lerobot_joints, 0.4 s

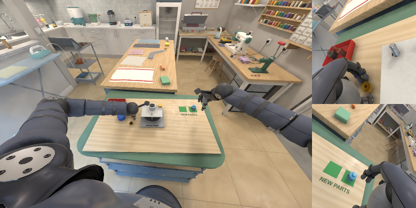R joints 81 25 -89 79 -124 58 -132, 667 -67 163, 0 0 -100, 97 26 0, 59, tips 14 9 124, 24 84 126, 6 83 125, -10 40 66, -21 39 59. L joints 60 60 -91 106 31 -81 113, 500 367 28, 0 0 -100, -60 -80 0, 34, tips 15 -22 124, 24 -72 125, 6 -72 125, -10 -40 66, -21 -39 60. Torso joints 793. Base. Head 22 46. Camera 125 31 646, 65 26 -72, 38 -93 0
{"right_j1.pos": 81.0, "right_j2.pos": 25.4, "right_j3.pos": -89.4, "right_j4.pos": 79.4, "right_j5.pos": -123.9, "right_j6.pos": 57.9, "right_j7.pos": -132.1, "right_grip.pos": 62, "right_thumb_x.pos": 14.5, "right_thumb_y.pos": 9.5, "right_thumb_z.pos": 124.5, "right_index_x.pos": 23.7, "right_index_y.pos": 84.0, "right_index_z.pos": 125.7, "right_middle_x.pos": 6.3, "right_middle_y.pos": 83.3, "right_middle_z.pos": 125.4, "right_ring_x.pos": -9.8, "right_ring_y.pos": 40.4, "right_ring_z.pos": 65.9, "right_little_x.pos": -21.1, "right_little_y.pos": 39.3, "right_little_z.pos": 59.2, "left_j1.pos": 59.7, "left_j2.pos": 60.2, "left_j3.pos": -90.6, "left_j4.pos": 106.0, "left_j5.pos": 30.6, "left_j6.pos": -80.8, "left_j7.pos": 113.0, "left_grip.pos": 36, "left_thumb_x.pos": 14.8, "left_thumb_y.pos": -22.1, "left_thumb_z.pos": 124.3, "left_index_x.pos": 23.6, "left_index_y.pos": -71.5, "left_index_z.pos": 125.1, "left_middle_x.pos": 5.9, "left_middle_y.pos": -71.5, "left_middle_z.pos": 125.3, "left_ring_x.pos": -9.5, "left_ring_y.pos": -40.3, "left_ring_z.pos": 65.9, "left_little_x.pos": -21.2, "left_little_y.pos": -38.9, "left_little_z.pos": 59.9, "t1.pos": 793.1, "forward.pos": 0.0, "left.pos": 0.0, "turn_left.pos": 0.0, "pan.pos": 22.1, "tilt.pos": 45.8}

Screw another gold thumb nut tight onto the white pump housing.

{"right_j1.pos": 81.0, "right_j2.pos": 25.4, "right_j3.pos": -89.4, "right_j4.pos": 79.3, "right_j5.pos": -123.9, "right_j6.pos": 57.9, "right_j7.pos": -132.1, "right_grip.pos": 61, "right_thumb_x.pos": 14.5, "right_thumb_y.pos": 9.4, "right_thumb_z.pos": 124.5, "right_index_x.pos": 23.7, "right_index_y.pos": 84.2, "right_index_z.pos": 125.7, "right_middle_x.pos": 6.3, "right_middle_y.pos": 83.9, "right_middle_z.pos": 125.5, "right_ring_x.pos": -9.8, "right_ring_y.pos": 40.4, "right_ring_z.pos": 66.0, "right_little_x.pos": -20.8, "right_little_y.pos": 39.4, "right_little_z.pos": 59.3, "left_j1.pos": 59.7, "left_j2.pos": 60.2, "left_j3.pos": -90.5, "left_j4.pos": 105.7, "left_j5.pos": 30.6, "left_j6.pos": -80.6, "left_j7.pos": 112.8, "left_grip.pos": 33, "left_thumb_x.pos": 14.7, "left_thumb_y.pos": -26.1, "left_thumb_z.pos": 124.3, "left_index_x.pos": 23.6, "left_index_y.pos": -67.5, "left_index_z.pos": 125.1, "left_middle_x.pos": 5.8, "left_middle_y.pos": -67.6, "left_middle_z.pos": 125.3, "left_ring_x.pos": -9.5, "left_ring_y.pos": -40.3, "left_ring_z.pos": 66.0, "left_little_x.pos": -21.1, "left_little_y.pos": -38.9, "left_little_z.pos": 60.0, "t1.pos": 793.1, "forward.pos": 0.0, "left.pos": 0.0, "turn_left.pos": 0.0, "pan.pos": 22.1, "tilt.pos": 45.8}
